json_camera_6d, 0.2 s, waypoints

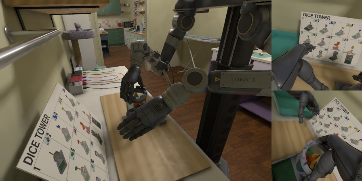R 3 26 668, 15 91 38, -52 40 -76, 96, tips 16 -21 119, 23 113 121, 4 98 125, -12 97 121, -28 105 102. L -1 103 501, -42 49 77, 71 -36 61, 96, tips 15 24 117, 21 -117 117, 4 -118 119, -13 -118 115, -28 -113 96. Base. Camera 502, -4 -89 -46
{"right": {"position": [0.003, 0.026, 0.668], "rotation": [0.843, 0.079, -0.532, -0.515, 0.400, -0.758], "gripper": 0.096, "thumb": [0.016, -0.021, 0.119], "index": [0.023, 0.113, 0.121], "middle": [0.004, 0.098, 0.125], "ring": [-0.012, 0.097, 0.121], "little": [-0.028, 0.105, 0.102]}, "left": {"position": [-0.001, 0.103, 0.501], "rotation": [-0.569, -0.799, 0.195, 0.708, -0.356, 0.610], "gripper": 0.096, "thumb": [0.015, 0.024, 0.117], "index": [0.021, -0.117, 0.117], "middle": [0.004, -0.118, 0.119], "ring": [-0.013, -0.118, 0.115], "little": [-0.028, -0.113, 0.096]}, "base": [0.000, 0.000, 0.000]}

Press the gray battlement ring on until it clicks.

{"right": {"position": [0.004, 0.038, 0.676], "rotation": [0.841, 0.080, -0.535, -0.516, 0.413, -0.751], "gripper": 0.096, "thumb": [0.015, -0.015, 0.121], "index": [0.021, 0.105, 0.125], "middle": [0.004, 0.095, 0.125], "ring": [-0.012, 0.094, 0.121], "little": [-0.028, 0.106, 0.102]}, "left": {"position": [-0.002, 0.103, 0.501], "rotation": [-0.570, -0.798, 0.196, 0.708, -0.356, 0.610], "gripper": 0.096, "thumb": [0.015, 0.023, 0.117], "index": [0.021, -0.117, 0.117], "middle": [0.004, -0.118, 0.119], "ring": [-0.012, -0.118, 0.115], "little": [-0.028, -0.114, 0.094]}, "base": [0.000, 0.000, 0.000]}
